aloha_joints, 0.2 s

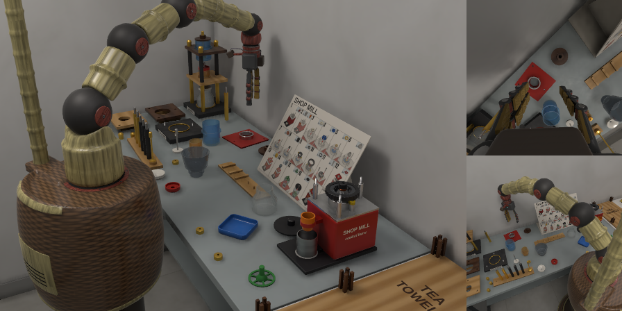R joints -8 49 15 48 0 68 68, 816 113 197, -1 -1 -100, -87 -50 1, 70. Torso joints 260. Camera -686 -1222 907, 65 62 -43, 69 -73 -2
[-0.143, 0.860, 0.260, 0.836, -0.005, 1.187, 1.193, 0.53, 0.260]

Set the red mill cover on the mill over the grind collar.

[-0.180, 0.967, 0.235, 0.752, -0.002, 1.182, 1.270, 0.53, 0.260]
